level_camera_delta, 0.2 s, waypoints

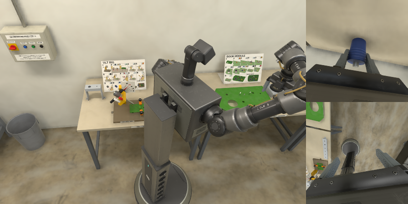R 650 689 740, 0 100 0, 52 0 -85, 110. L 292 1294 1656, -7 82 57, -99 0 -12, 47. Base. Camera 1341, 2 71 70, 100 -3 0

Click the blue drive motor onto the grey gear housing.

R500500500 L496485503499499498491 B500500500
